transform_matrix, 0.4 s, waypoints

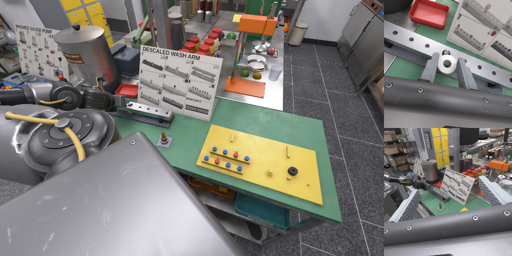R 325 11 581, 20 97 -10, 97 -19 15, 110. L 245 721 133, 55 54 -64, 69 -72 0, 34. Base. Head 50 49. Camera 100 59 629, 42 50 -75, 76 -64 0
right matrix: -0.123 0.972 0.202 0.325 0.131 -0.186 0.974 0.011 0.984 0.146 -0.104 0.581; gripper: 0.110
left matrix: 0.463 0.694 0.551 0.245 0.441 -0.720 0.536 0.721 0.769 -0.005 -0.640 0.133; gripper: 0.034
base: 0.000 0.000 0.000
head: 0.870 0.852

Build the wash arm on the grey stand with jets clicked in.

left matrix: 0.462 0.693 0.554 0.278 0.440 -0.721 0.535 0.753 0.770 -0.003 -0.638 0.126; gripper: 0.024
